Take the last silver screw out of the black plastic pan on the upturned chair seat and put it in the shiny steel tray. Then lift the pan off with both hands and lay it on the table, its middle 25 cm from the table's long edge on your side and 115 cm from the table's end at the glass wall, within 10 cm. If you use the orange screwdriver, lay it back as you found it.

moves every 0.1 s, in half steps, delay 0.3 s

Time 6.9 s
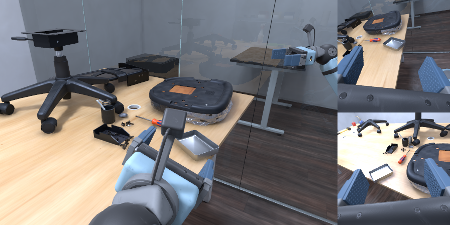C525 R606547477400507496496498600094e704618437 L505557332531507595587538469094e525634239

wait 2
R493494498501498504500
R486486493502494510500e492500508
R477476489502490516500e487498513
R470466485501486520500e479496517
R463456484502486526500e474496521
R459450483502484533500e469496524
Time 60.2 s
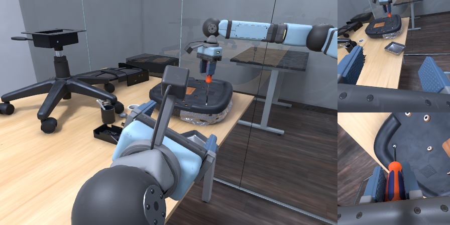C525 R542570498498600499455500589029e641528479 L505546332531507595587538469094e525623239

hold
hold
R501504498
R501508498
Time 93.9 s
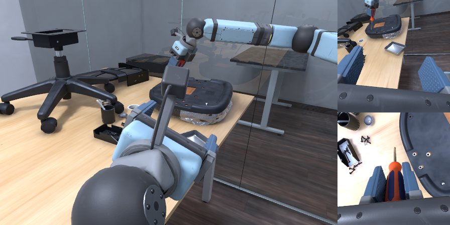C525 R501565491452583530564509576029e623530475 L505546332531507595587538469094e525623239

R454518487519488512500
R478508493
R493502498503498503500
hold
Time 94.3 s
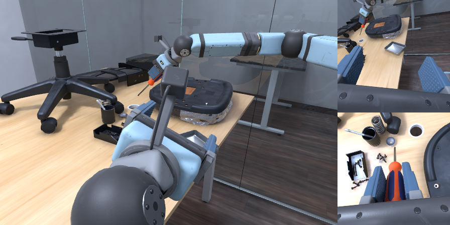C525 R484570486437568537551500586029e613534471 L505546332531507595587538469094e525623239

hold
R500502500 L500502500
R500510500e500508500 L500510500e500510500
R500524500e500524500 L500526500e500526500
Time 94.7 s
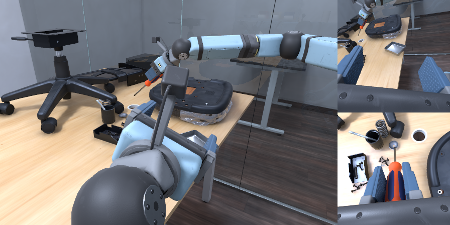C525 R483570486435566538550500586029e613535471 L505546332531507595587538469094e525623239

R500540500e500538500 L500540500e502540500
R500550500e500544500 L500548500e506544499
R500548500e500544500 L500548500e505544497
R500542500e500542500 L500544500e501542498
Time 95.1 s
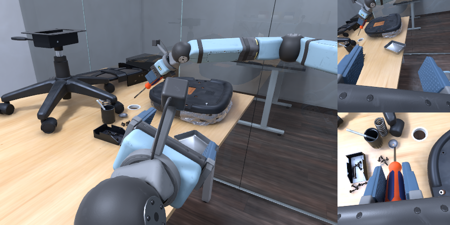C525 R483576486435566538550500586029e613540471 L505552332531507595587538469094e525628239

R500536500e500540500 L500536500e496540501
R500524500e500532500 L500524500e489532505
Le493514504
hold
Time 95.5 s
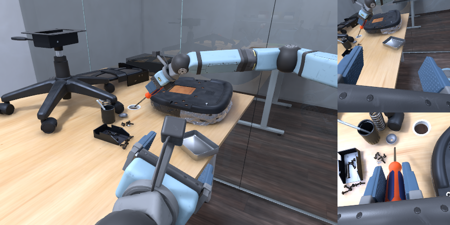C525 R483586486435566538550500586029e613549471 L505562332531507595587538469094e526638238

hold
hold
R500502500
R500506500500500500507 L500500500
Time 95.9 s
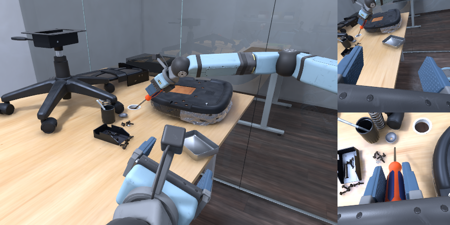C525 R483587486435566538550500586029e613551471 L505562332531507595587538469094e525639239

R502524500
R502544500
R504558499500500498500
R507560496
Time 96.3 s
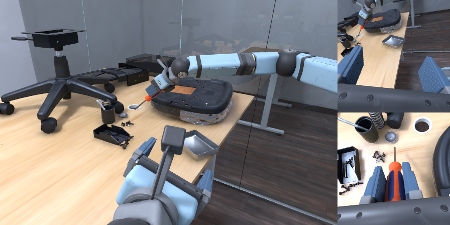C525 R483589486435566538550500586029e613552471 L505563332531507595587538469094e525639239

R515550492
R519540491
R522542489
R520544489
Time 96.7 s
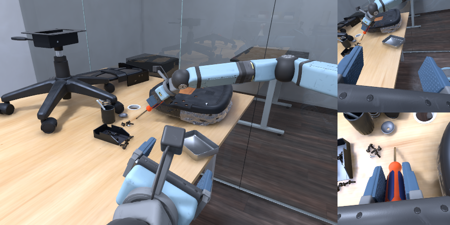C525 R485601485436566538550500586029e614557471 L505563332531507595587538469094e525639239

R518546489
R517542492
R514540490
R513542493
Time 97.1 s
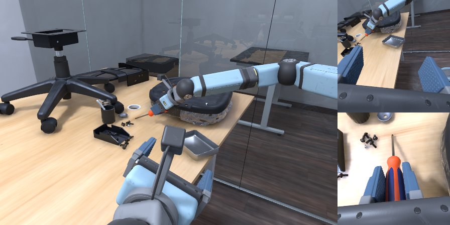C525 R489610483436567538550500586029e617561473 L505563332531507595587538469094e525639239

R509538494
R507532496
R505524497
R503518497
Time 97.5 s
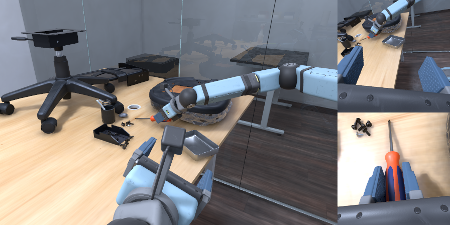C525 R492618481436566538551500586029e619565473 L505563332531507595587538469094e525639239

R501514498
R500510500e496496499
R500504500
hold
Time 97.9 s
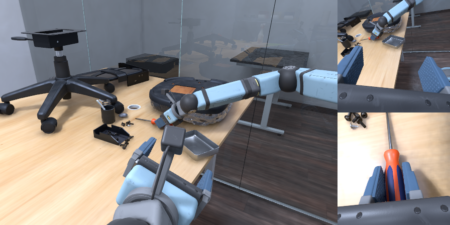C525 R493622481436567538551500586029e619567473 L505563332531507595587538469094e525639239

hold
R500504500500500500510
R500504500500500500504
hold
hold
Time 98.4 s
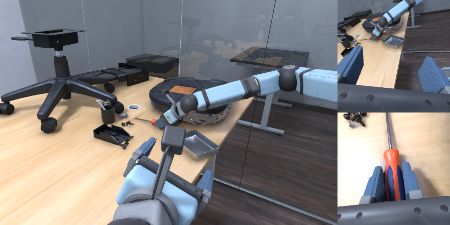C525 R493622481436566538550500586029e619566473 L505563332531507595587538469094e525639239

R500504498500500498500
hold
hold
hold
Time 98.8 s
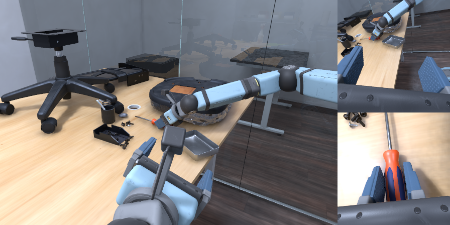C525 R493622481436567538551500586033e619566473 L505563332531507595587538469094e525639239

R500504498500500500504
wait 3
R500504498500500498504
hold
hold
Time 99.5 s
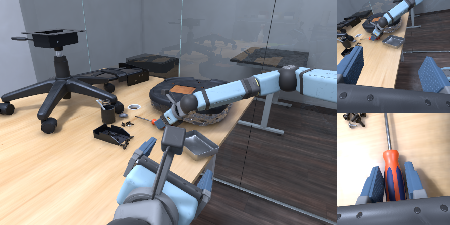C525 R493622481436566538551500586037e619566473 L505563332531507595587538469094e525639239

hold
R498500499
R498492499
R498480499
R500466500
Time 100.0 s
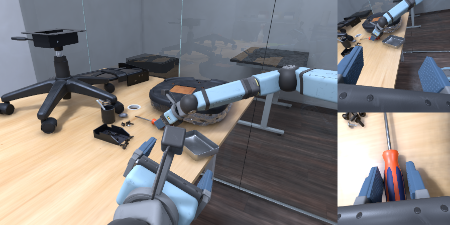C525 R493622481436567538551499586041e619566473 L505563332531507595587538469094e525639239

R500464500
R500480500
hold
hold
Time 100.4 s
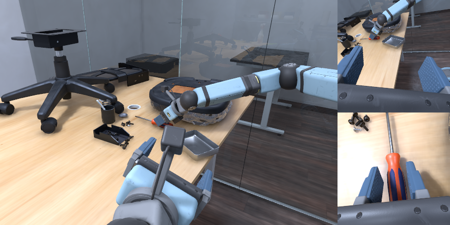C525 R493616481436567538551499586041e619563473 L505563332531507595587538469094e525639239

hold
R500484500
R500466502
R502440501
R507422502
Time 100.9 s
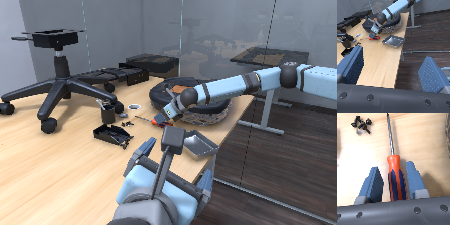C525 R493615481436567538551499586041e619563473 L505563332531507595587538469094e525639239

R525422510
R545434518498500500497
R567454529498502499500
R583472536497504495497e576478519 Le500500500
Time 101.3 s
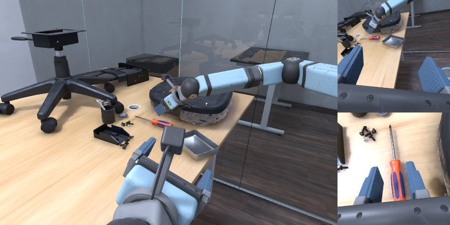C525 R494601481436567538551499586041e624556475 L505563332531507595587538469094e525639239

R591490538494506491500e580484516
R595502537491508488500e581488511
R598508538490510486500
R596510539490510486497
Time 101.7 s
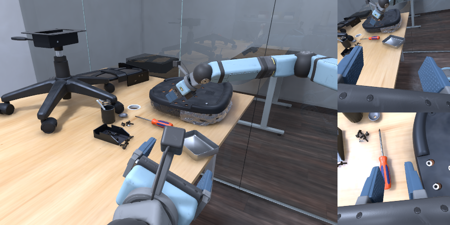C525 R510592488439569538553500585036e640552479 L505563332531507595587538469094e525639239

R593508535490510486500
R586508533491510488500
R564506526494508491500
R543504516496504493500
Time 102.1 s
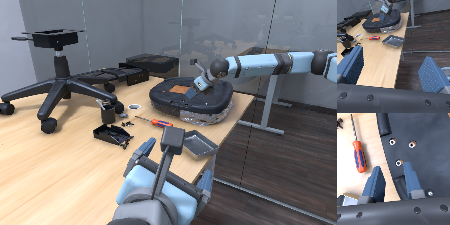C525 R531594496448577537559501581033e657551480 L505563332531507595587538469094e524640239

R520502507
hold
hold
hold
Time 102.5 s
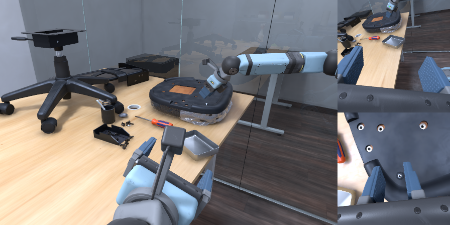C525 R544595500455582536562500578033e665551480 L505563332531507595587538469094e524640239

hold
R498510500500502500495
R499520502
R497528503500500500495
R495532503
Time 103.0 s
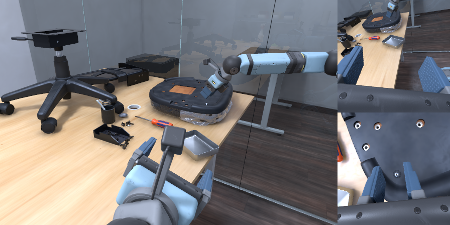C525 R544595500455582536563500578028e664552480 L505563332531507595587538469094e524640239

R497530503500500500496
R500524500
R500514500
R500510500
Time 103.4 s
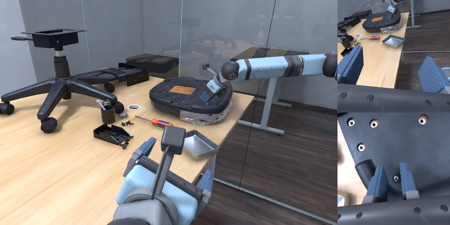C525 R543602501456582536563500578019e663553480 L505563332531507595587538469094e524640239

R500506500
hold
R500502500500500500495
hold
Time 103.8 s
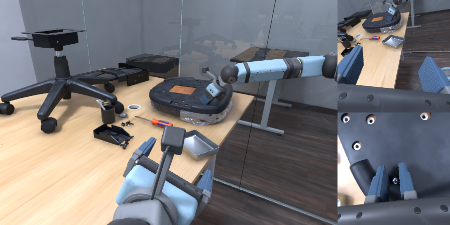C525 R543604501455582536563500578019e663554480 L505563332531507595587538469094e524640239

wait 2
R500502500500500500496
hold
R500502500500500500497
hold
